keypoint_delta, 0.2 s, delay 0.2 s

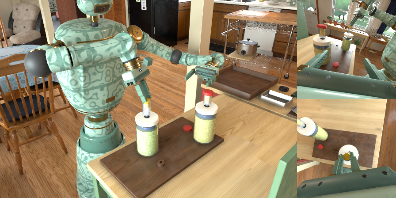R -17 428 814, 35 92 -18, -47 0 -88, 21. L 231 486 1092, -63 21 -75, -77 0 64, 110. Base. Camera 701, -1 47 88, 100 2 0

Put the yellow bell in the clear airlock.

R500504500506500512494501489 L500500500496500503504500497 B500500500
